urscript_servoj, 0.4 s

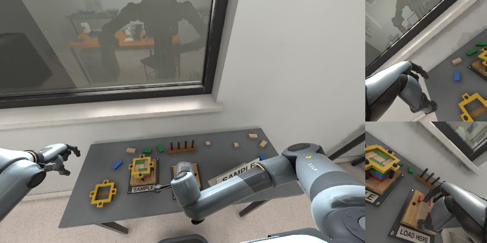R joints 45 44 -97 126 4 -91 115, 378 -40 886, -1 0 -100, 98 -17 -1, 28, tips 16 15 123, 26 74 125, 6 45 64, -14 42 57. L joints -24 60 7 129 43 -59 27, 454 396 997, 0 -1 -100, -100 1 0, 40, tips 17 -7 124, 27 -85 125, 6 -43 75, -13 -41 66. Torso joints 762. Base. Camera 130 -10 1517, 68 -9 -72, -13 -99 0
servoj([0.7771, 0.7656, -1.6961, 2.2056, 0.0741, -1.5914, 2.0110]) # right
rq_move(181) # right
set_thumb([0.016, 0.015, 0.123]) # right
set_index([0.026, 0.074, 0.125]) # right
set_middle([0.006, 0.045, 0.064]) # right
set_ring([-0.014, 0.042, 0.057]) # right
servoj([-0.4204, 1.0437, 0.1223, 2.2600, 0.7497, -1.0326, 0.4698]) # left
rq_move(148) # left
set_thumb([0.017, -0.007, 0.124]) # left
set_index([0.027, -0.085, 0.125]) # left
set_middle([0.006, -0.043, 0.075]) # left
set_ring([-0.013, -0.041, 0.066]) # left
set_torso([0.762])
set_base([0.000, 0.000, 0.0000])

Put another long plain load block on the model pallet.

servoj([0.7729, 0.7607, -1.6958, 2.1985, 0.0708, -1.5949, 2.0169]) # right
rq_move(221) # right
set_thumb([0.017, 0.029, 0.122]) # right
set_index([0.025, 0.060, 0.122]) # right
set_ring([-0.013, 0.042, 0.056]) # right
rq_move(147) # left
set_ring([-0.013, -0.041, 0.067]) # left
set_base([0.000, 0.000, -0.0001])
